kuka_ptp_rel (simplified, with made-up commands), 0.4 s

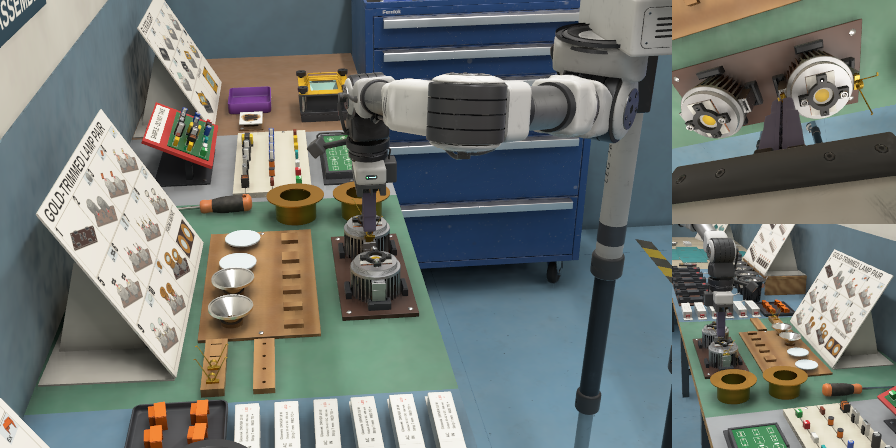R joints -48 104 96 134 84 76 99, 566 -109 87, -1 -1 -100, -6 -100 1, 1. Torso joints 590. Base. Camera 766 1242 741, -10 -90 -43, -99 12 -2

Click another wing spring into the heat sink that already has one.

PTP_REL {A1 0.56, A2 -0.73, A3 1.80, A4 -0.20, A5 1.67, A6 -0.75, A7 -0.36}
GRIP(0.0)
